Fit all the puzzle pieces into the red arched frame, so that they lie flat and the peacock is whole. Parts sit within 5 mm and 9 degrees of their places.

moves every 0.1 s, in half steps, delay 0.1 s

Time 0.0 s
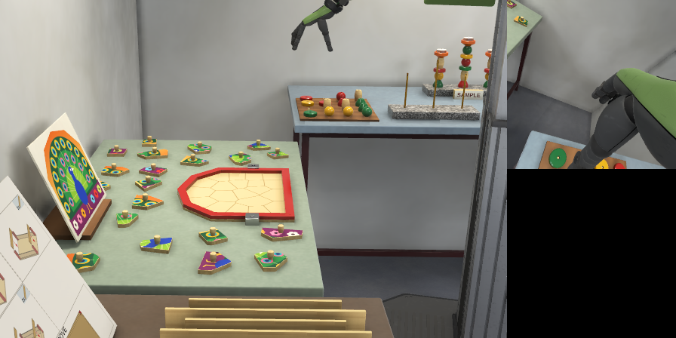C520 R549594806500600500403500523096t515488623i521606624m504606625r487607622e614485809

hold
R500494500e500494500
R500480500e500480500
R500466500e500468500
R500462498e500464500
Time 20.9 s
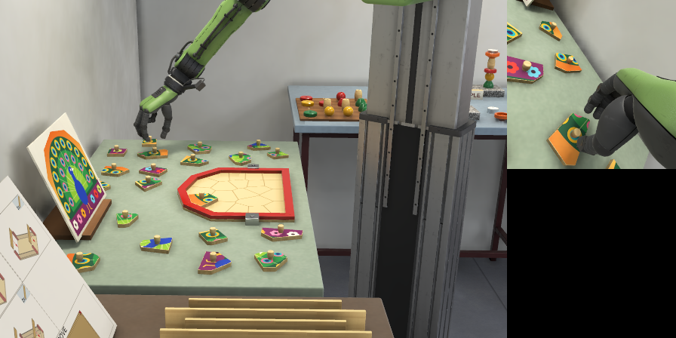C520 R432640708492600506413496452035t515522625i524572626m506572625r490540566e501540703

R500500500
R500502500t500505500i500495500m500496500
R500512500500502504500t500506500i500494500m500495500
R502526501501502507500t500506500i500494500m500495500
R502530501502502510500t500505500i500494500m500495500
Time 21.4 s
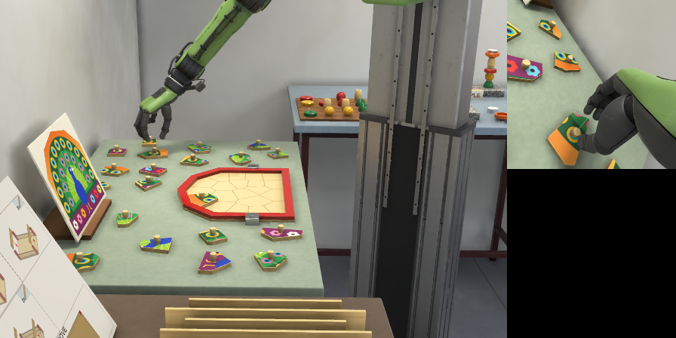C520 R432642708491599506412495452028t515525625i524568626m506569625r490540566e501541702

R502530501503504508500t500505500i500494500m500495500
R502524501501504507500t500504500i500493500m500495500
R502518501t500505500i500493500m500495500
R501510498500500504500t500505500i500493500m500495500
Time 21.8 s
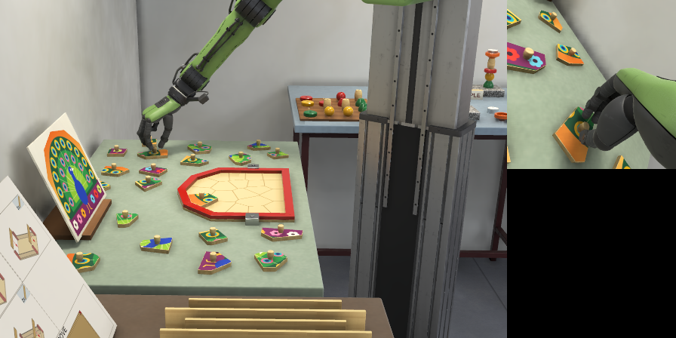C520 R432648709485599507412490454015t515531625i524561626m506563625r490540566e503550696

R500506500501500503500t500505500i500493500m500495500
R500502500t500505500i500494499m500495500
Rt500500499i499498499m500497500
Rt500505498i499496498m500498498
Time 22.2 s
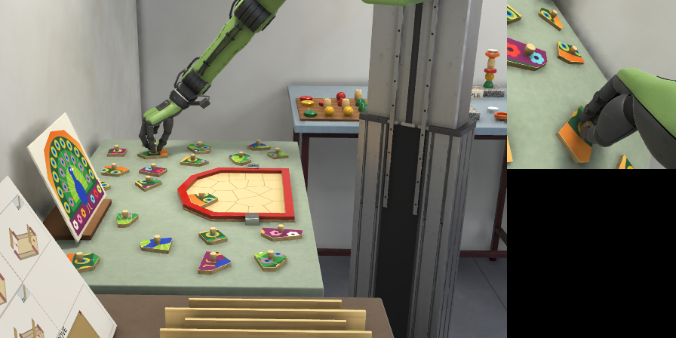C520 R432649709483598508412489454005t515535625i525554626m506557626r490540566e502552694

Rt501509497i499496499m500497498r500500497
Rt501507498i499497499m500499499
R500498500m500498499r500500497
R500488500499498497500r500500497
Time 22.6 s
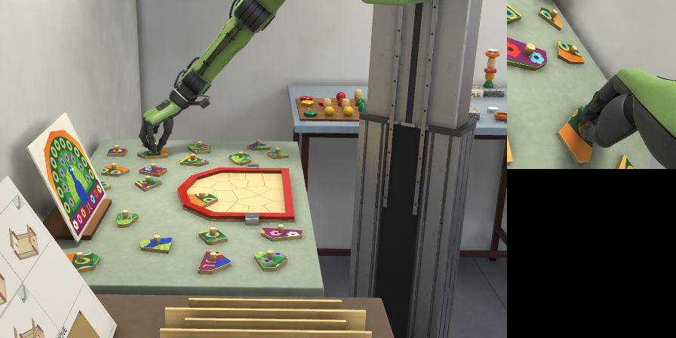C520 R432649709483598508412489454004t515536624i524553626m506557625r490540563e502552694

R499474502496496494500
R497458501496496489500
R498450499498496486500r500501499
R499454497500498485500i499496499m500497499r500501499
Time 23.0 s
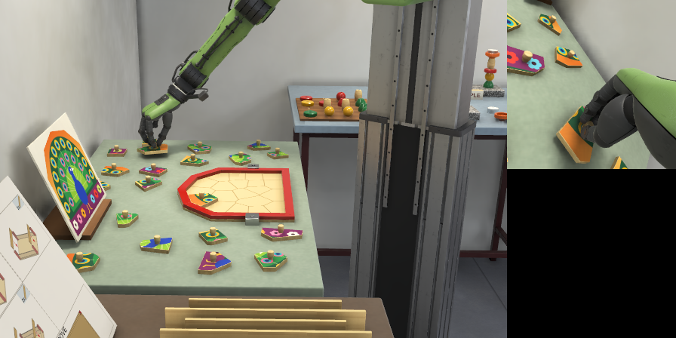C520 R432644709488599506412492453004t515536624i524553626m506557625r490540561e502546700

R499464497503498488500r500501499
R499478497502498492500r500501499
Rt501507498r500501498
hold
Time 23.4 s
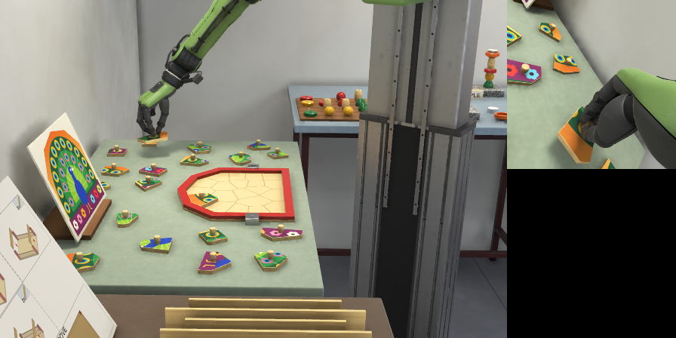C520 R432637709496600507413500451004t515536624i524553626m506557625r490542560e499534705

R502500501500500500500m500496498
hold
hold
hold
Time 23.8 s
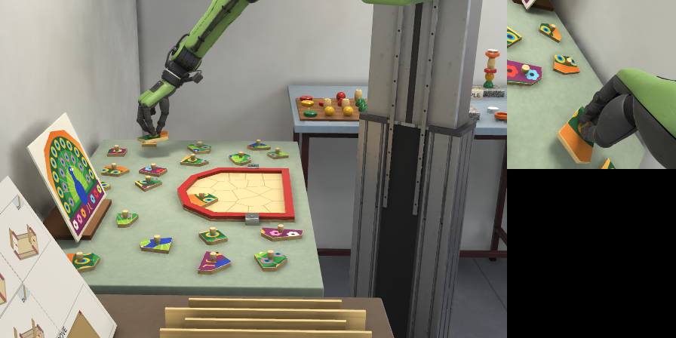C520 R432637709496600507413500451004t515536624i524553626m507557625r490542558e499534706

R500490500e500490500
R500474500e500474500
R500456500e497458501
R503448499e497448503
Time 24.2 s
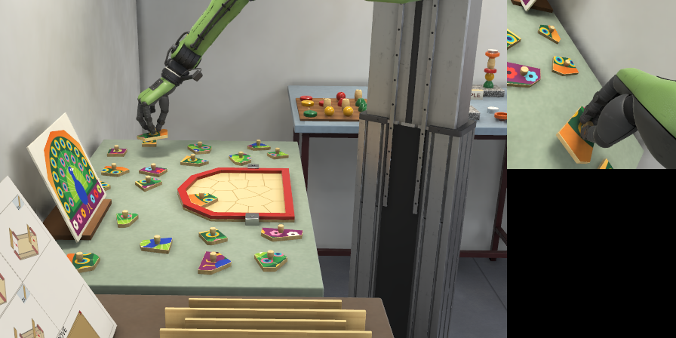C520 R432634709496600507413500451004t515536624i524553626m507557625r490542558e499532706

R503446497e497448503
R501452498e500454500
R501466498e503468497
hold
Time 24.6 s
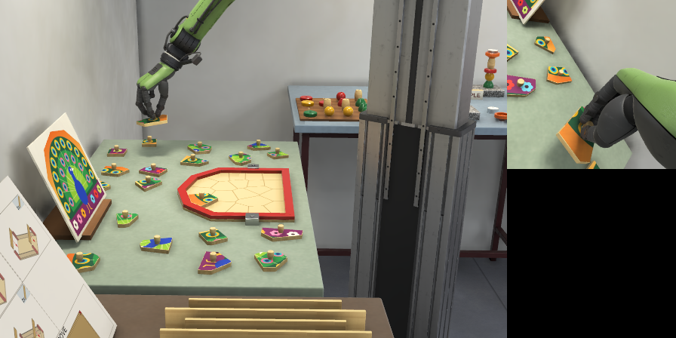C520 R432623709497600507413501451004t515536624i524553626m507557625r490542558e498521706

hold
hold
hold
hold
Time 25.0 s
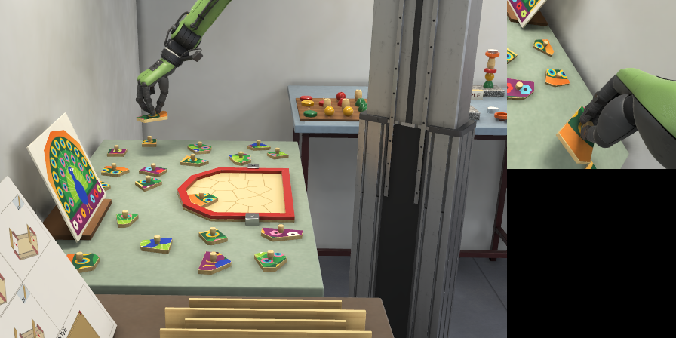C520 R432622708496600507413500451004t515536624i524553626m507557625r490542558e499519706

R495500496502502501500
R492500490504506500500
R487504476508514502500
R485506465510520502500
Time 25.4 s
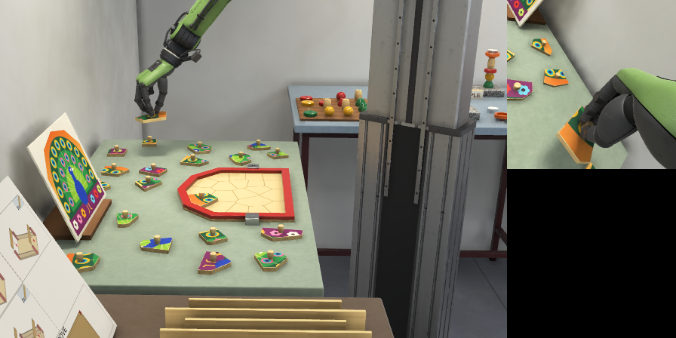C520 R431622708496600508412500453004t515536624i524553626m507557625r490542558e499519706

R487506457509526504500
R489506453508534506500
R493506448507542510500
R495506447506550511500
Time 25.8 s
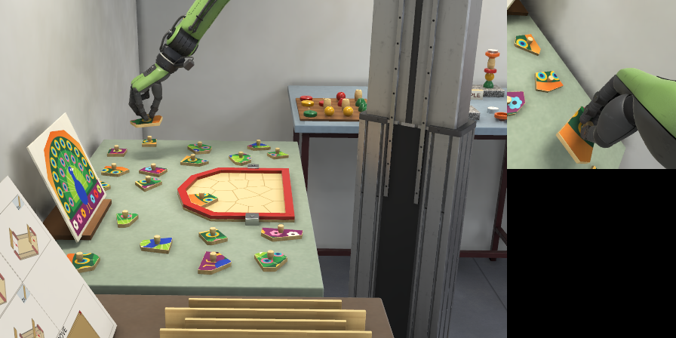C520 R428623699496599516404501471004t515536624i524553626m507557625r490542558e497518705

R498506451503556512500
R500506452500560513500
R500506452499562513500
R502508452497564512500
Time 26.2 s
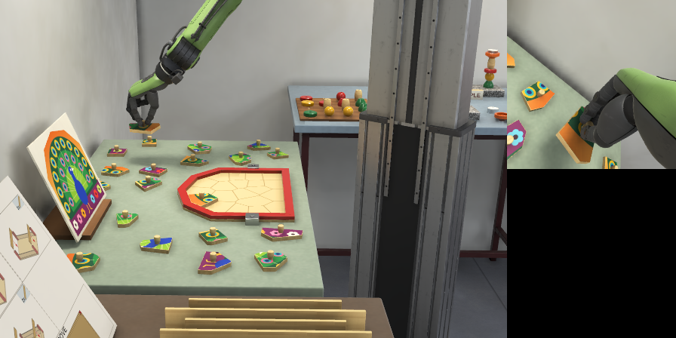C520 R427625689494598519401492511004t515536624i524553626m507557625r490542558e500526702

R503508455498564510500
R505506456499566506500
R507506457500568504500
R509506456501568503500
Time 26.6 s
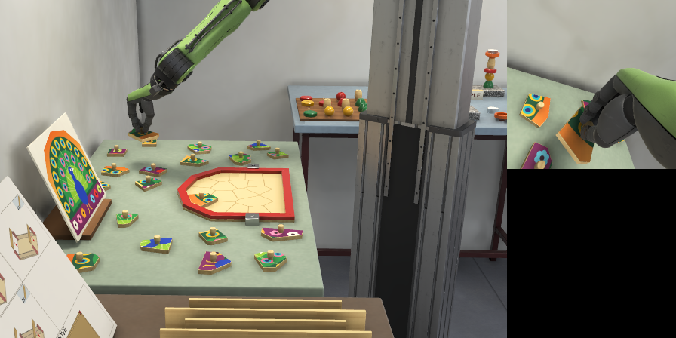C520 R428626679497598520419486556004t515536624i524553626m507557625r490542558e501540690

R511504457501568498500
R514504454502566496500
R520506452502558496500
R523506449499550497500
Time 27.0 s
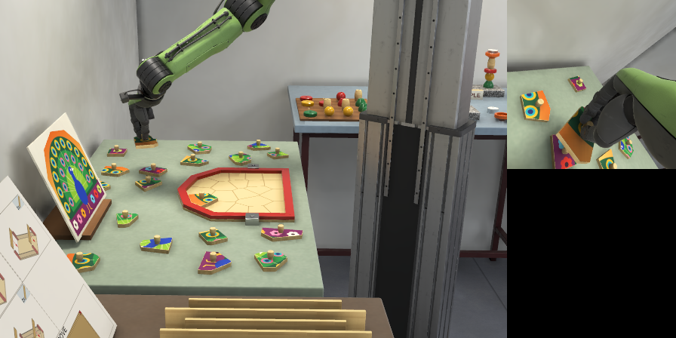C520 R431628669507598519456486589004t515536624i524553626m507557625r490542558e496549669

R530506443500546500500
R538508436500542500500
R550510424500542500500
R561512414502542501500
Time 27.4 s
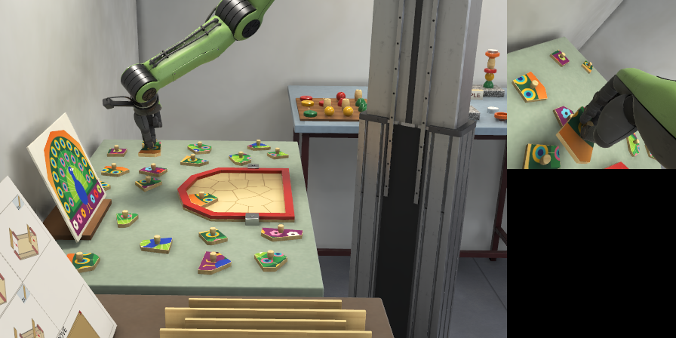C520 R437630656513598515490487599004t515536624i524553626m507557625r490542558e493551652

R576514407504540500500
R584516407507536499500
R591514407508532497500
R595514407511530496500
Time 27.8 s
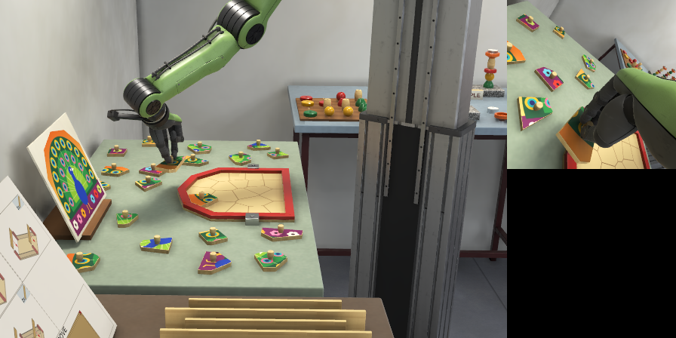C520 R453633637517598513519483597004t515536624i524553626m507557625r490542558e495553637

R595514412511526494500
R591514421510520493500
R578516439506512496500
R561520458500506500500
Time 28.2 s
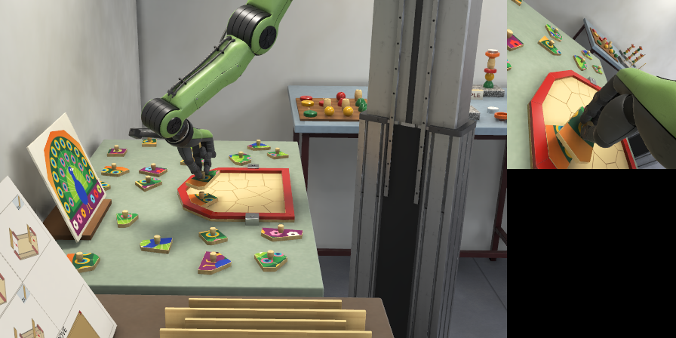C520 R474636618523596517536475590004t515536624i524553626m507557625r490542558e501554622

R538528480492498507500
R519532493485494513500
R507528499483494512500
R503520499487494509500
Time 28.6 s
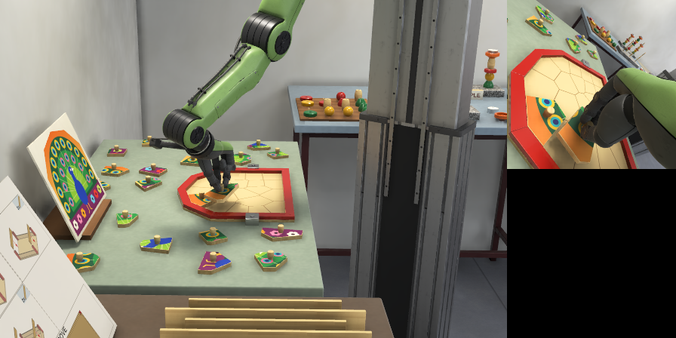C520 R483641613519597513538481591004t515536624i524553626m507557625r490542558e509558623

R501512498491496505500
R501504498497498503500
hold
hold
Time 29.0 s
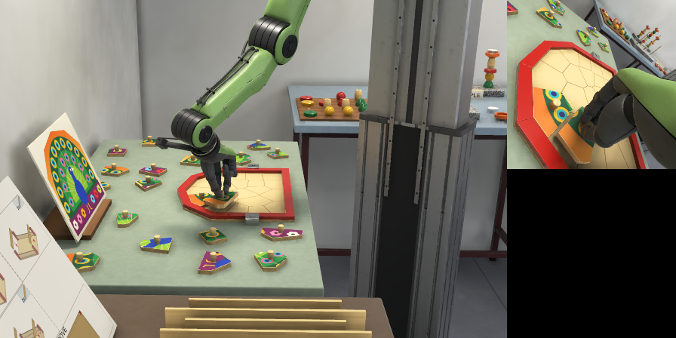C520 R483644612514599507536489593004t515536624i524553626m507557625r490542558e512560627

R498502499497500501500
R496504498497498503500
R498506499
R499508502
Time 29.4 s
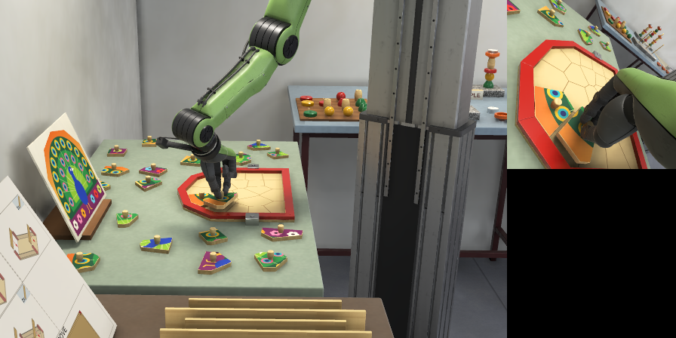C520 R482644612513599505535490593004t515536624i524553626m507557625r490542558e513561627

R498510499
R495510496497500501500
R497508497
R498506499
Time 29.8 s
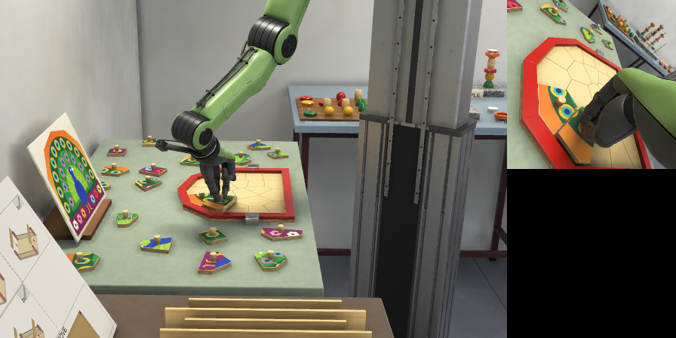C520 R482646612512599504535491593004t515536624i524553626m507557625r490542558e512560626

R500504500
R500504500
hold
hold
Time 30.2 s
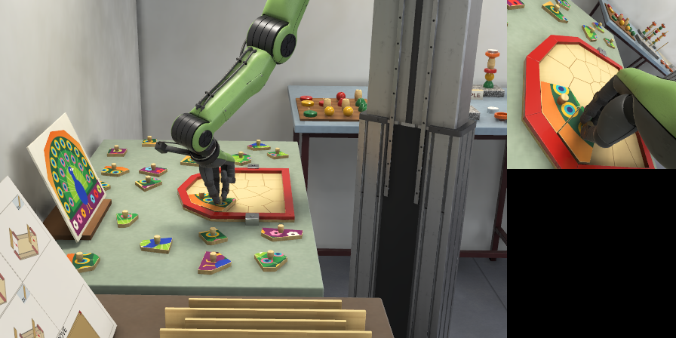C520 R482648612512599504535492593004t515536624i524553626m507557625r490542558e511559625

hold
R500502500t500504499i500498499m500498499
Rt499500500i500499500m500499500
Rt500498500i500502500m500502500
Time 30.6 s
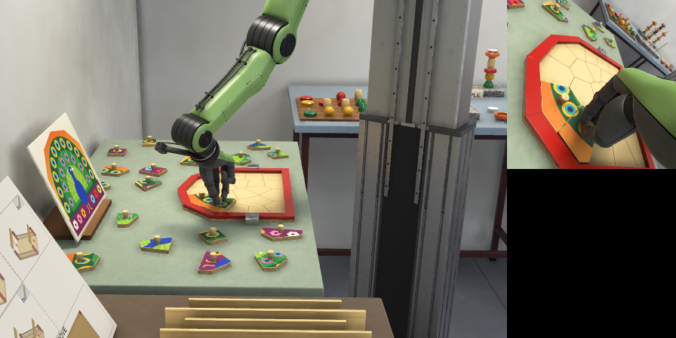C520 R482648612512599504535492593004t515536624i524553626m507557625r490542558e511559625

R500500500t500497500i500503500m500503500
R498492499t500496500i500504500m500504500
R499480497t500493500i500512500m500508500r500499502
R499470497501498498500t500488500i500517499m500513500r500499505
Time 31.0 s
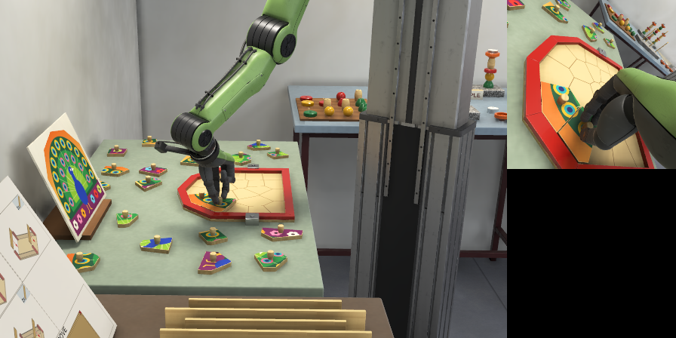C520 R481647611512599504535492593012t515532624i524557626m507561625r490542558e511560625

R497464497499494497500t500491500i499514499m500510500r500499505
R483464484494488495500r500499505
R469466471489480491500i500502500
R452464452481470485500r500499503
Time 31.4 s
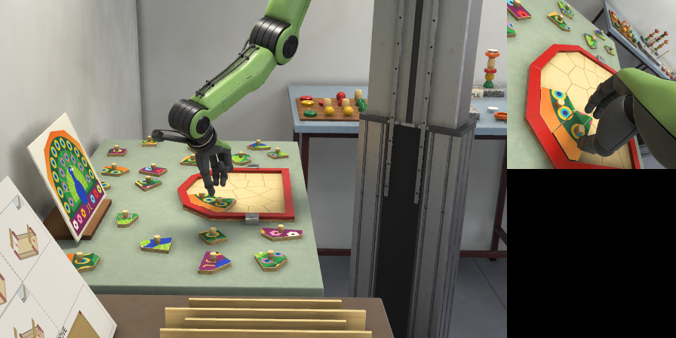C520 R479639609515599502529494596035t515522624i523572625m507572625r490541564e513561628

R438458439475460482500
R430454431471452482500r500500501
R429452430470448484500
R429452428468446488500
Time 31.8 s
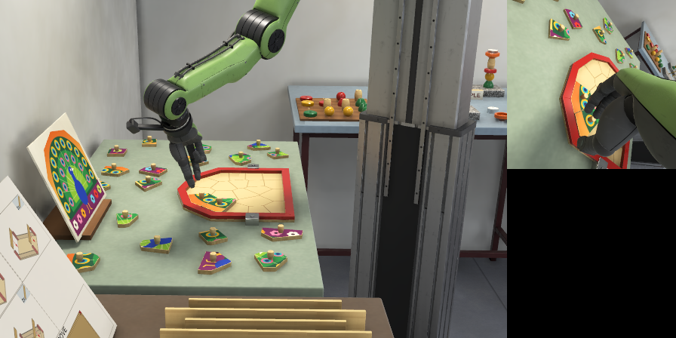C520 R466630595529595490498511599035t515522624i524572625m507572625r490540566e505556623

R428452427468444492500
R429452428469442497500
R434454428470440499500
R436454429472438505500
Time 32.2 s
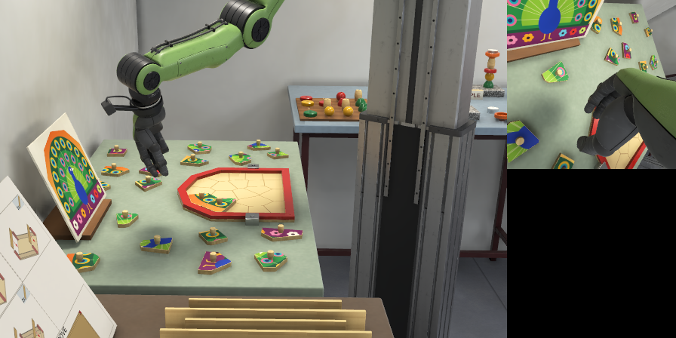C520 R451619580540590483459534585035t515522624i524572625m507572625r490540566e497549616

R437456432473440507500
R439456432474440513500
R441456431477438516500
R442458434480438519500
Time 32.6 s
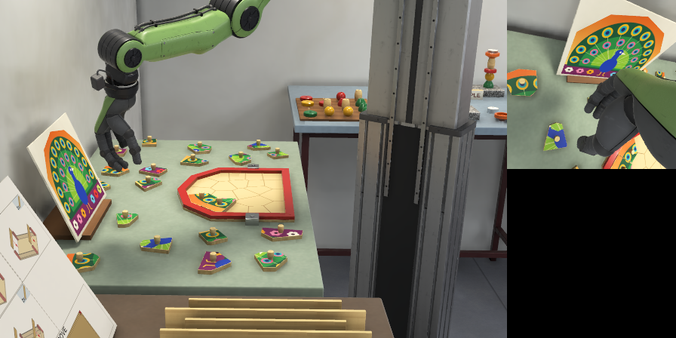C520 R438610565541590485425543550035t515522624i524572625m507572625r490540566e491543611

R442456434480440524500
R446458436483442527500
R450460440487446529500
R460466449490454526500
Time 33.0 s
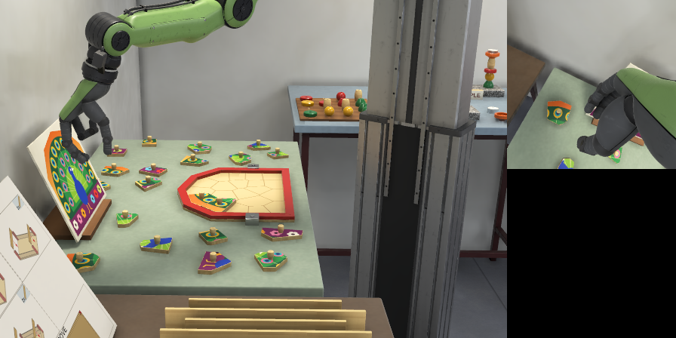C520 R425600551531595490405531506035t515522624i524572625m507572625r490540566e488537606

R466474458492464523500
R479484473495478515500
R491492487496488509500
R497498497498496504500
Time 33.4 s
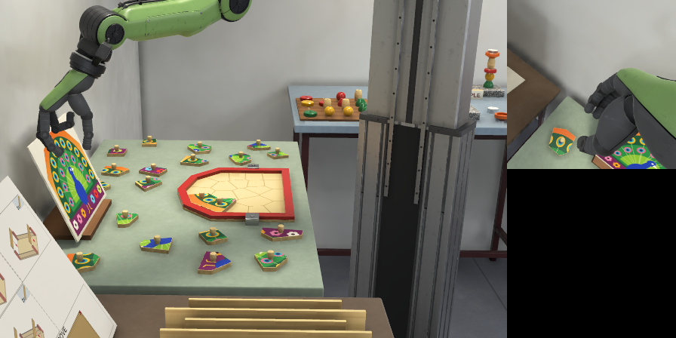C520 R419596543519598491403517482035t515522624i524572625m507572625r490540566e486534603

hold
hold
hold
R500502500
R500510500e502512501
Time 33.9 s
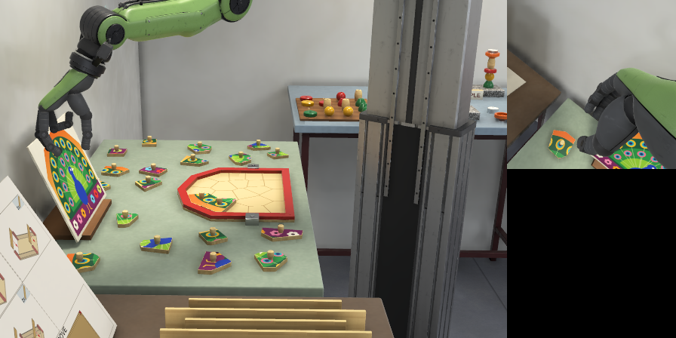C520 R418596543518598491403516481035t515522624i524572625m507572625r490540566e487534603

R500522500e502526501
R502534501e501538503
R500544500e500540500
R500554500e499540497
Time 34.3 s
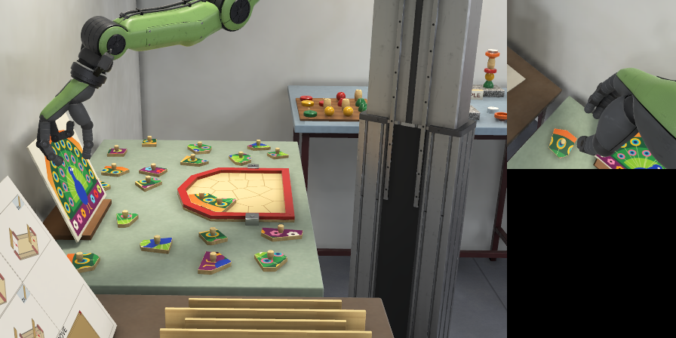C520 R418601543518598491403516481035t515522624i524572625m507572625r490540566e487539603

R501554498e499540497
R501546498e500542500
R500540500e500544500
R500540500e499544502
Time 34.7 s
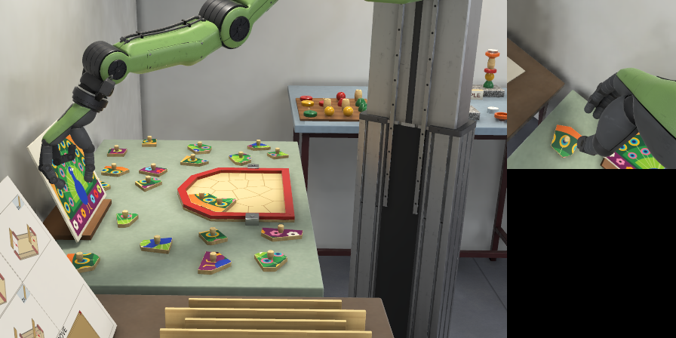C520 R418612543518598491403516481035t515522624i524572625m507572625r490540566e487547603

R500542500e500544500
R500542500e500544500
R500542500e500544500
R500544500e500544500
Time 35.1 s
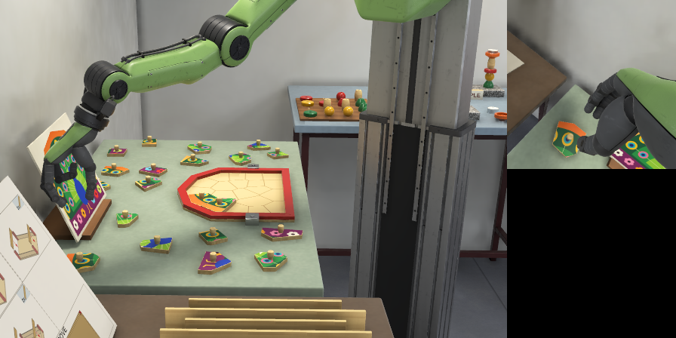C520 R418622543518598491403516481035t515522624i524572625m507572625r490540566e487557603

R500546500e500544500
R500544500e500544500
R500542500e500544500
R500542500e500544500
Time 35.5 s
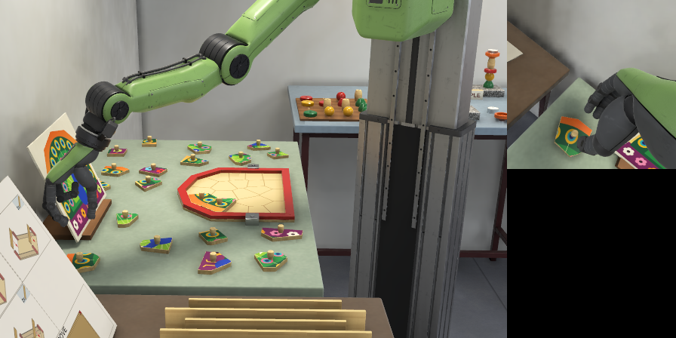C520 R418631543518598491403516481035t515522624i524572625m507572625r490540566e486567603

R500540500e502544501
R500534500e501546503
R500524500e501540503
R500514500
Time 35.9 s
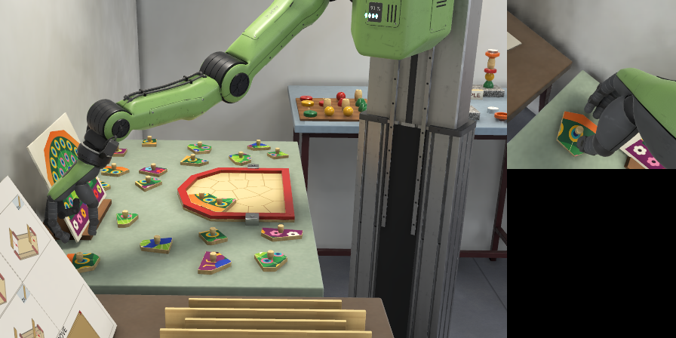C520 R418639543518598491403516481035t515522624i524572625m507572625r490540566e487576603

hold
hold
hold
hold
R500516500t500505500i500496500m500495500
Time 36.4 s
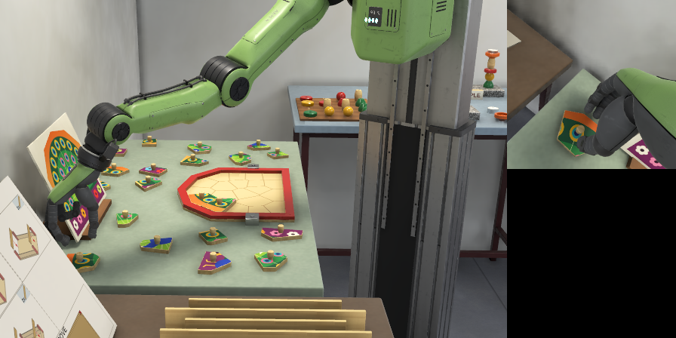C520 R418640543518598491403516481035t515522624i524572625m507572625r490540566e486578603

R500528500498502499500
R501532498t500505500i500496500
R501530498496502500500t500504500i500496500m500495500
R500524500t500504500i500496500m500495500
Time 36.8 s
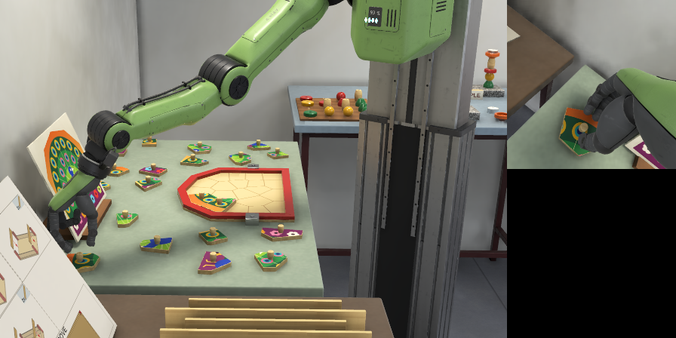C520 R418645543519598490403517482026t515526624i524568625m507567625r490540566e486577602

R499518502498502499500t500504500i500496500m500495500
R500510500t500504500i500496500m500495500
R500506500t500504500i500496500m500495500
Rt500504500i500496500m500495500
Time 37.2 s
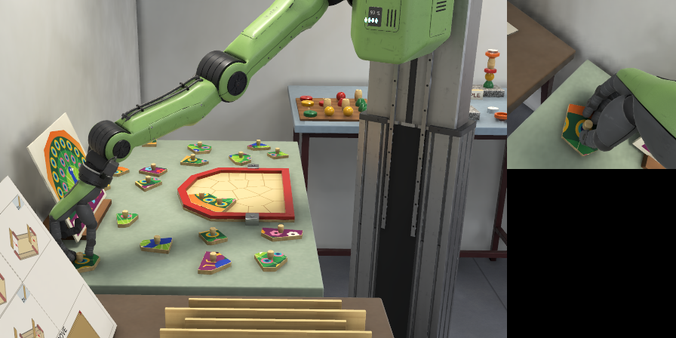C520 R418649543519597488403517483016t515531624i524563625m507561625r490540566e485575600

Rt500504500i500495500m500495500
Rt500504500i500495500m500495500
Rt499500500i500495500m500499500
Ri500495500
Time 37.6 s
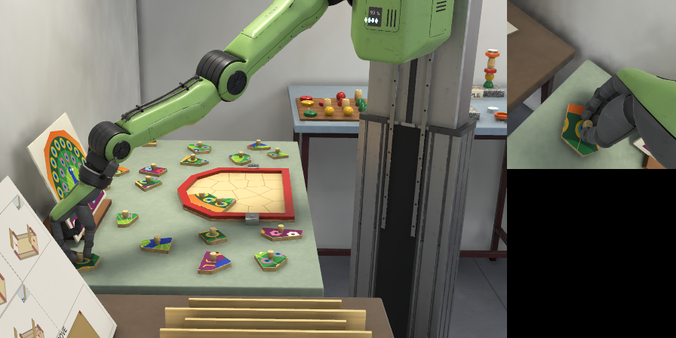C520 R418649543519597488403517483008t515534625i524558625m507556626r490540566e485575600

R500498500t500505499i499499500m499497499
R500488500t501510497i499499499m499495498r500500498
R500476500503502499500t501509498i499500499m500496499r500500497
R500460500t501507498i499497499
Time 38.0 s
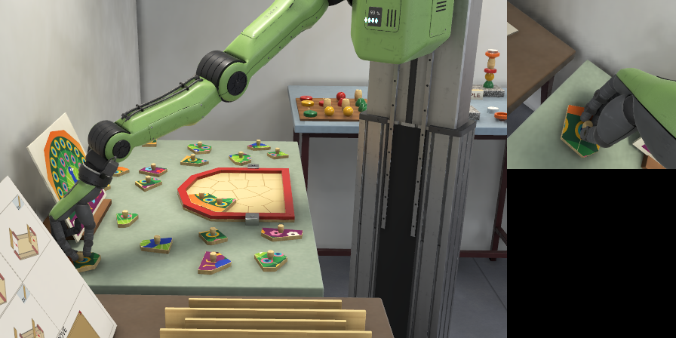C520 R418648543519597488403517483006t515535625i524557626m506555626r490540566e486575601

R502450501502502501500t500505499i499495499m500497499r500500497
R507454510502504501500r500500497
R512466521500508500500t500506498i499495498
R521482536496512505500t500507498r500501498
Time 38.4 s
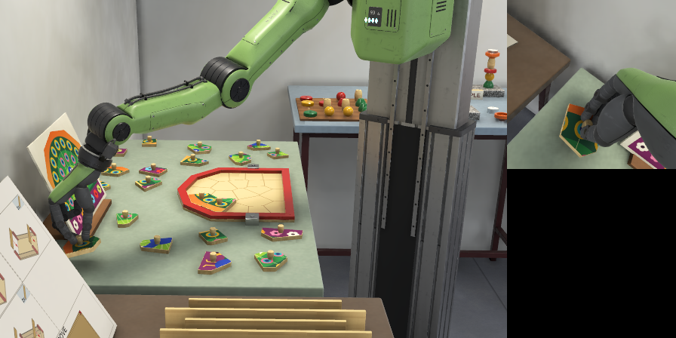C520 R418639544519598489403517485005t515536625i524557626m506554626r490540562e487580605

R530494551491514509500t500508497m500496498r500501498
R538500566486514516500r500501498
R545500575482512520500t500508498r500501498
R551502585480512519500
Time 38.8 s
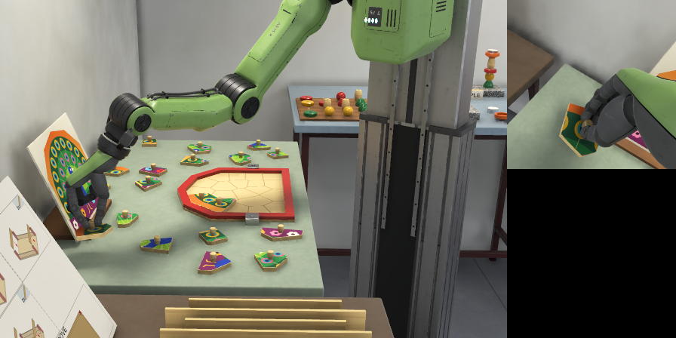C520 R424637554510598482401509494004t515536624i524557626m506554625r490541559e493593620

R556502594479512517500
R561504603479512512500
R566504611483514508500
R566502616488512503500
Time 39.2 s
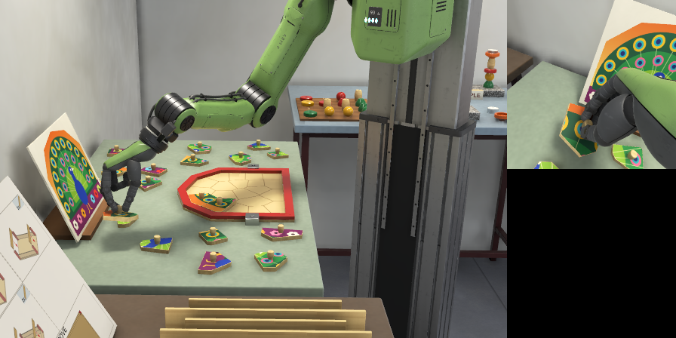C520 R435637574495594467400496503004t515536625i524557626m507554625r490542558e503602652

R567502618491510500500
R568502617497506497500
R566502616505504494500
R567504614512502492500
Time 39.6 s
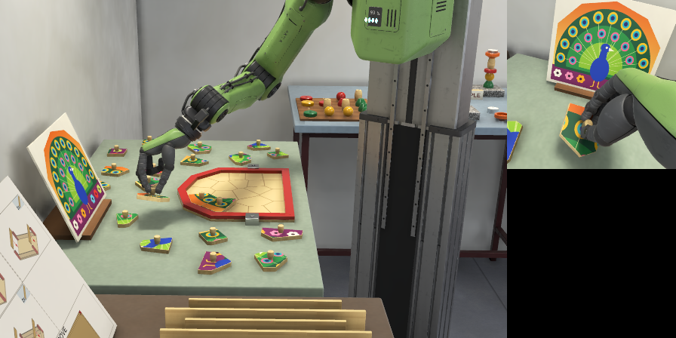C520 R449636600492592461401496510004t515536625i524557626m507554625r490542558e506591685

R565504613518498490500
R561502607523496488500
R554504597527494490500
R545510575524494491500
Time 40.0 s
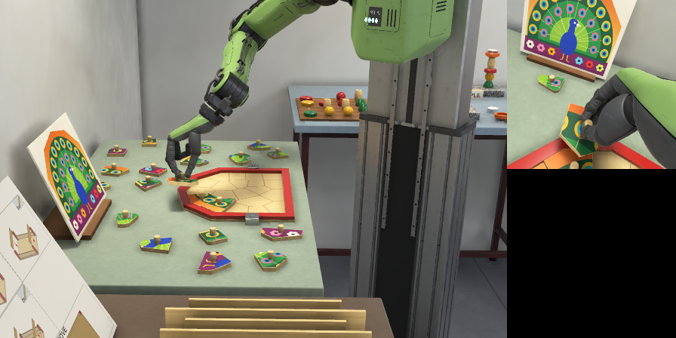C520 R462636624498596472400501510004t515536625i524557626m507554625r490542558e496564704

R531516554517498492500
R517524534511500496500i499495498m500497499
R508530517505500498500
R502528505503500499500
